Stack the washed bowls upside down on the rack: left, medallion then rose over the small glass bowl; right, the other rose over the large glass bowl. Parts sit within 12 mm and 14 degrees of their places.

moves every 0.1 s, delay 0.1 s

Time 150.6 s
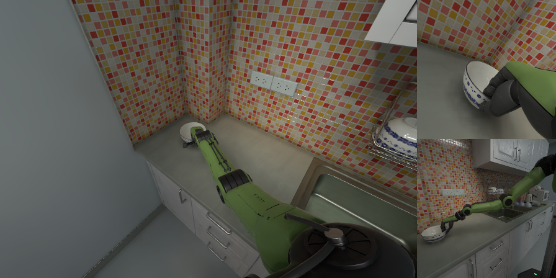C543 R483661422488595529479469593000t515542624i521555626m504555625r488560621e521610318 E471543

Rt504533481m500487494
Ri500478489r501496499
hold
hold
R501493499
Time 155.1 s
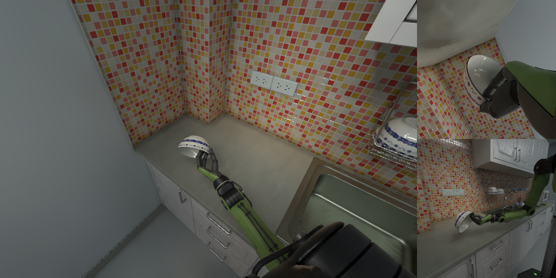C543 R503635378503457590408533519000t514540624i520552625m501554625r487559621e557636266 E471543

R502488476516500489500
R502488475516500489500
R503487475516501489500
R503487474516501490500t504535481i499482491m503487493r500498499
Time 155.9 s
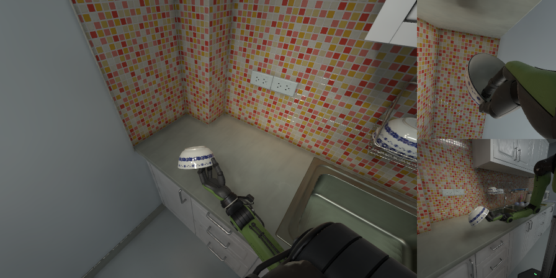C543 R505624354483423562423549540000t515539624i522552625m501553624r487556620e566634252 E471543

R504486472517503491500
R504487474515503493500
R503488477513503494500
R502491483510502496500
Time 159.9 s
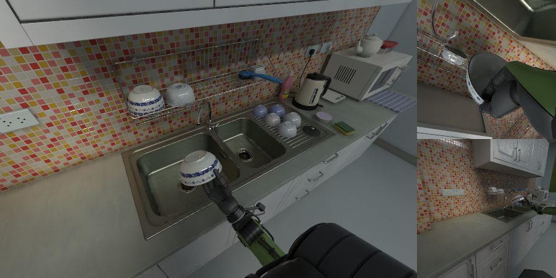C543 R507616337472412538434546559000t515539624i521552625m505553624r488556620e572630243 E471543

hold
hold
R503506498502500501500m500492496 B500500500
R507515495503501502500
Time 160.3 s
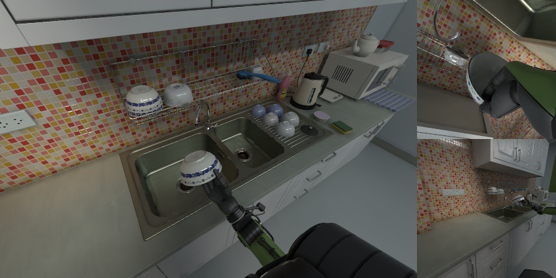C543 R507616337472412537434546559000t515539624i521552625m505553624r488556620e572630242 E471543

R512526490505501503500
R517534484506502504500
R521539478506502504500
R522539474506502504500
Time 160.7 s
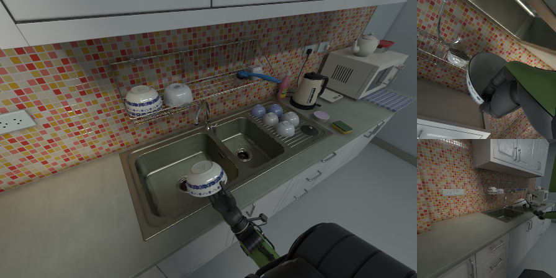C543 R513629332476408532433539563000t515539624i521552625m504553624r488556620e570631241 E471543

R523538470506502505500
R522536469506503505500
R517532474505503504500
R512528480505504504500
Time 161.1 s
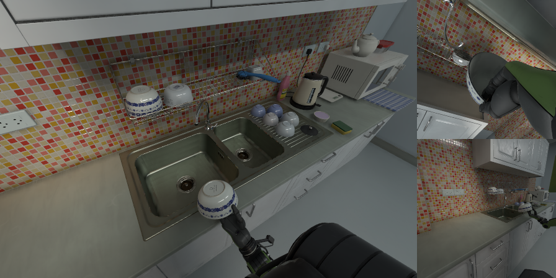C543 R523645319482405526434531568000t515539624i521552625m504553624r488556620e566632240 E471543

R504522491505504505500
R498517500504503505500
R496514503503503503500
R497514502
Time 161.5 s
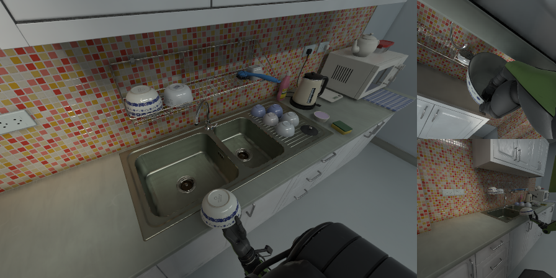C543 R525654316488403521436523573000t515539624i521552625m504553624r488556620e558636245 E471543

R499514500500503500500t504537480m500493497
R499513500499503499500
R499512500497502498500
R499511500496502498500
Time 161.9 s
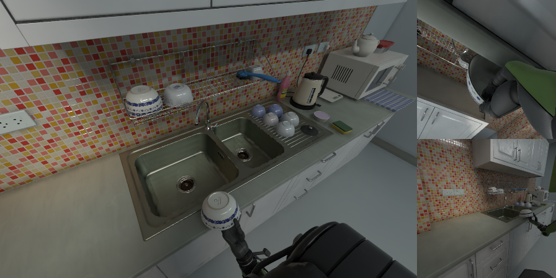C543 R525660316488403522439525575000t515539624i521552625m504553624r488556620e552637251 E471543

R499509499496502497500
R499508500496502497500
R500507500495501496500
R500508500494501496500t504536480r501496498
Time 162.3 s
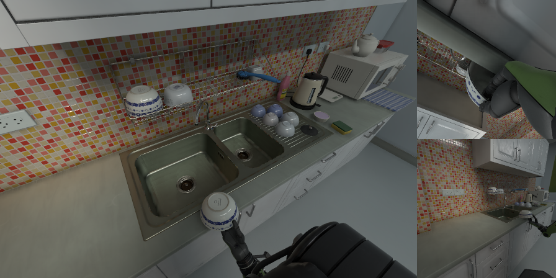C543 R524664317484406529442533575000t515540624i521553625m504553624r488556620e552637251 E471543

R500508500495501496500
R499509501495501496500
R499510501495501496500
R499509501495501497500
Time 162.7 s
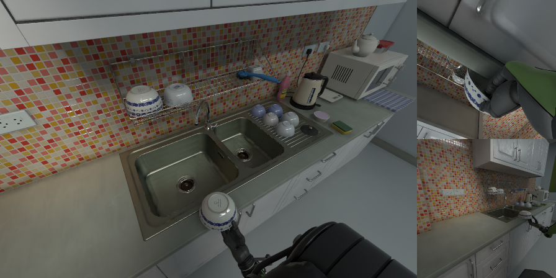C543 R524668317479409536445542573000t516541624i521554626m504553625r488556620e553637249 E471543

R499506501t503534481i498479489m501492496
hold
hold
hold
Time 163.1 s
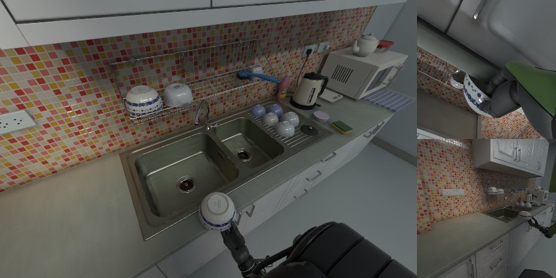C543 R524670318477411539447545572000t516542624i520555625m504553625r488557620e553637249 E471543

Rt501518493i500489496m500496499r500497499
Rt500499500i501500500m500499500r500499500
R501501498498500498500t500498500i500501500m500501500r500502500
R502503495496500497500t500498500i499502500m500503500r500503500
R503506494495500496500t500497500i499503500m500504500r500504500
R503509495494501496500t500493500i500507499m500508499r500508500
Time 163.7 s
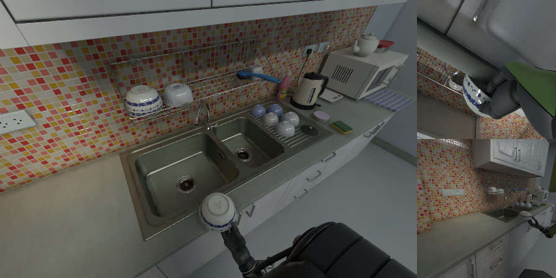C543 R524671317475412541448548571002t516539624i521557626m504555625r488559620e554637246 E471543

R503510496493501495500t499493500i500507499r500508500
R503511497492500495500t499494500i500505499m500505500r500506501
R503511496491500495500i500501500r500501501
R503511495491501494500r500497501
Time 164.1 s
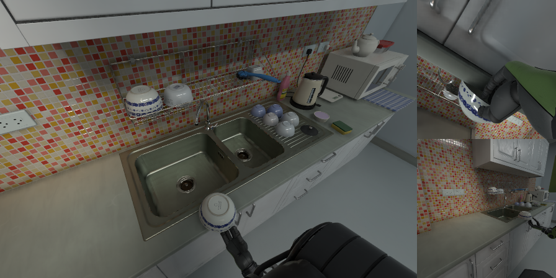C543 R525676315470419550452558566016t515532624i520564625m504563625r488567621e557635242 E471543

R505509491492500494500r500496500
R507506488493500495500
R508503486494499496500
R508501486496499497500
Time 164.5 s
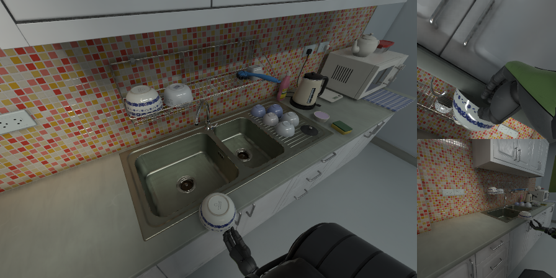C543 R527680312464428560458570558018t515531624i521563625m504564625r488564621e562633235 E471543

R507500488
R505500492499500499500
R502500496
R501500499499500500500
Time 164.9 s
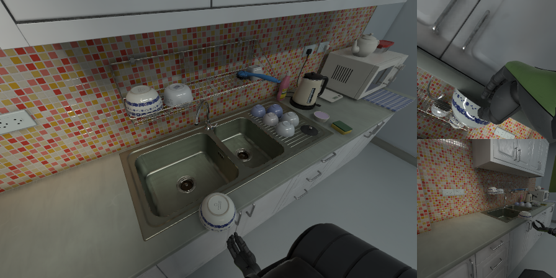C543 R530680307461432562459573555018t515531624i521563625m504564625r488564621e565630231 E471543

hold
hold
R502493495499499505500t500494500i500505500m500505500r499505500
R505486489497497510500t500486500i500513500m500513500r500511500
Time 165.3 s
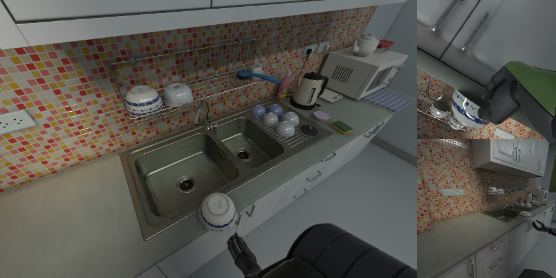C543 R530680307461432563459574554018t515531624i521563625m504564625r488564621e565630230 E471543

R506481486495496513500t500479500i500521500m500519500r500518500
R506479486494495515500t500475500i500525500m500524500r500523501
R505478489493495516500t500473500i500526500m500523501r500523502
R504478491493495516500t501475498i500525497m500527498r500529497
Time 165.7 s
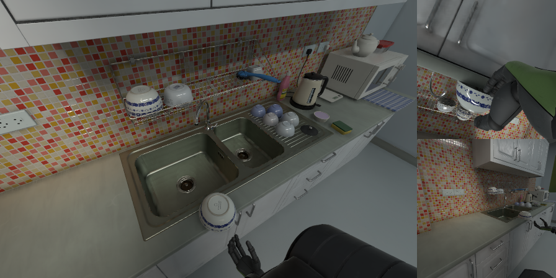C543 R533673302471431566444568547058t515511624i521584626m504583625r488582622e570625224 E471543

R502478493492494516500t501477493i500525491m500523494r500526492
R500479495491494516500t501478489i500523487m500525488r500528485
R498480498490495515500t500477484i500521485m500520486
R496481500490495514500t497485489i500514489
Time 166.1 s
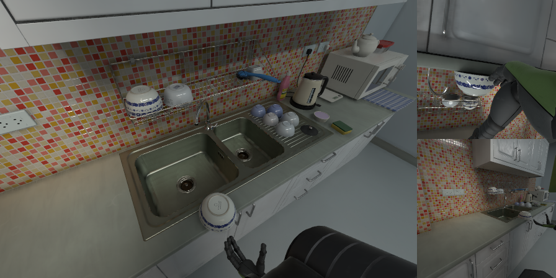C543 R534664299481433572425557534096t516480619i521616618m504614620r488616615e575619218 E471543

R495482502490495514500t499493493m500509493r500507494
R494483504489495514500t500498497
R492484506488495514500
R491484507488495514500
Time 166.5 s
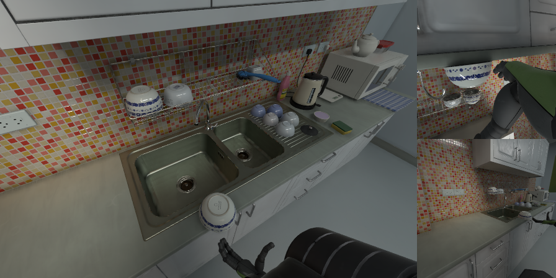C543 R532656300489443581412544519096t515465607i521630607m504629609r487629605e579615214 E471543

R490485508487495513500t500499499
R489487510487495512500
R488488511486496512500
R487488511486497512500
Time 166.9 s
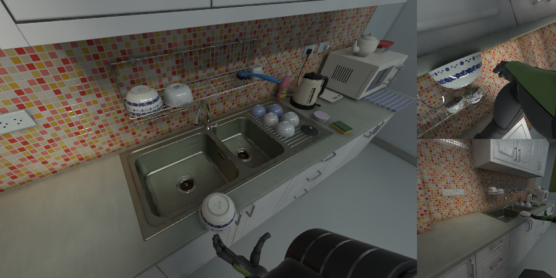C543 R528651304493457590404528506096t515464606i521630607m504630608r487631604e582612213 E471543

R487489511486497511500
R487490512485497510500
R487492512484497510500
R488493512484498510500
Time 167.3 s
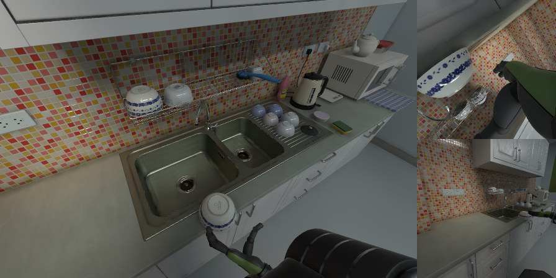C543 R522647309494477597401512497096t515464606i521630607m504630608r487631604e583611213 E471543

R488493512484499510500
R488493512484500509500
R488495512484501509500
R489496511483501509500
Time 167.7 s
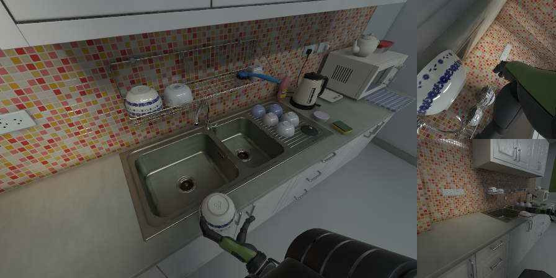C543 R517645315495500600400496495096t515464606i521630607m504630608r487631604e583612215 E471543

R490497511483502508500
R491498511483503508500
R492499510483504507500
R493499509484504507500
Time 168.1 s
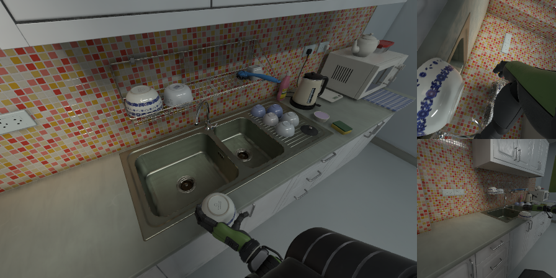C543 R513645320497524597402483501096t515464606i521630607m504630608r487631604e582615218 E471543

R494500509484505507500
R495501509484506507500
R496502508483507506500
R497502507484507506500
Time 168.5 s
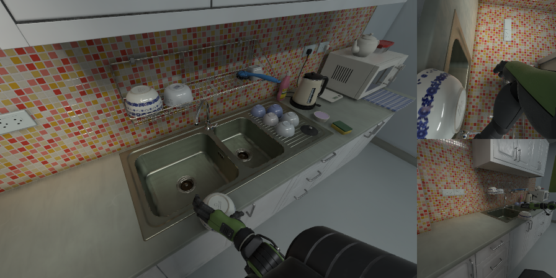C543 R510646323500547588404474514096t515464606i521630607m504630608r487631604e579619222 E471543

R498502507484508506500
R499503506484509505500
R500504506485509505500
R500504505485510505500
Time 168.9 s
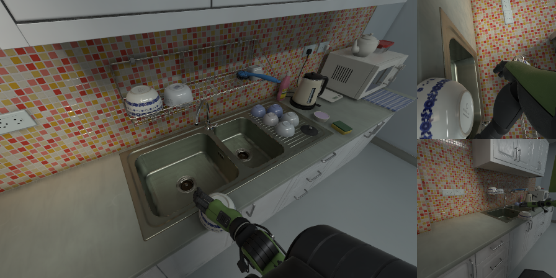C543 R510648326505567574409472532096t515464606i521630607m504630608r487631604e576624228 E471543

R501504505485510504500
R502504505485511504500
R502505504486512504500
R502505504486512504500
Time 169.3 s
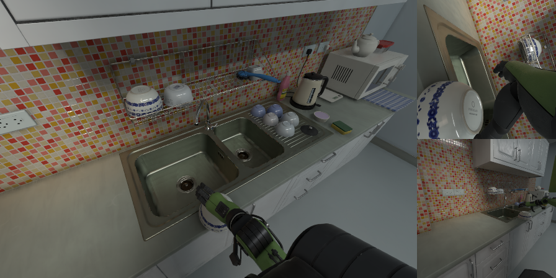C543 R510650327510582556418475551096t515464606i521630607m504630608r487631604e573628234 E471543

R502505503486512503500
R502504503486513503500
R502504503487513503500
R502504503488513503500
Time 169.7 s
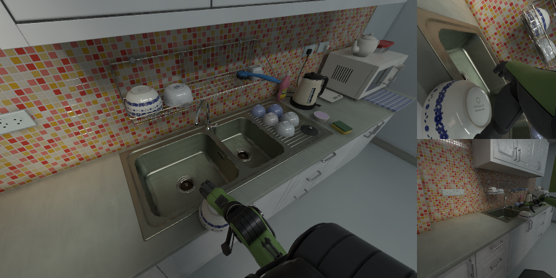C543 R512653328514592536430483570096t515464606i521630607m504630608r487631604e568632241 E471543

R502504502489512502500
R501504501489511501500
R501503501491510501500
R500502501493508501500
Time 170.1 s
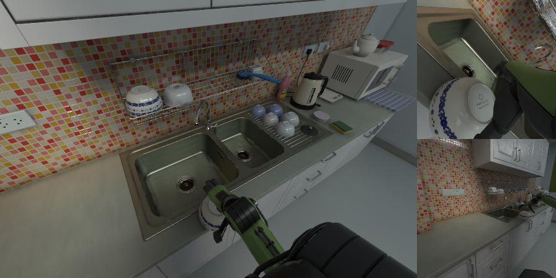C543 R512655328515597516445495583096t515464606i521630607m504630608r487631604e563634248 E471543

R500501501496505501500
R500500500
hold
hold
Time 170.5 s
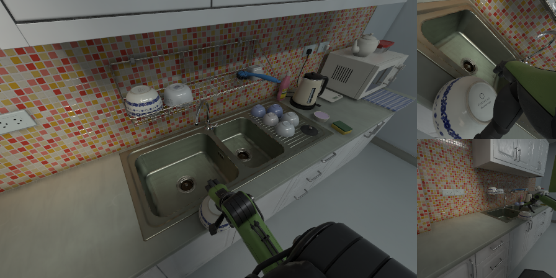C543 R512655328515599508452500588096t515464606i521630607m504630608r487631604e561635251 E471543

R500504501
R500509501501499500500
R501514501502498500500
R501517501502498500500
